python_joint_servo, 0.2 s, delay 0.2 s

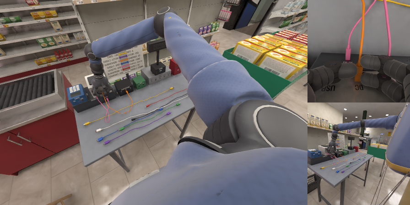R joints 96 27 -113 88 -60 6 64, 874 -96 118, 10 15 -98, 4 99 16, 4, tips 0 -14 158, 15 11 160, -15 13 161. Torso joints 847. Base. Head -36 50. Camera 118 -51 778, 52 -38 -77, -59 -81 0
arm.servo_j([1.677, 0.479, -1.970, 1.528, -1.045, 0.096, 1.116])
arm.gripper.move(0.004)
arm.move_thumb(0.000, -0.014, 0.158)
arm.move_index(0.015, 0.011, 0.160)
arm.move_middle(-0.015, 0.013, 0.161)
torso.move(0.847)
base.move(0.000, 0.000, 0.000)
head.move(-0.630, 0.868)

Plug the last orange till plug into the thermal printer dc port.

arm.servo_j([1.679, 0.481, -1.967, 1.536, -1.047, 0.091, 1.122])
arm.gripper.move(0.030)
arm.move_thumb(0.000, -0.030, 0.159)
arm.move_index(0.015, 0.023, 0.159)
arm.move_middle(-0.015, 0.029, 0.160)
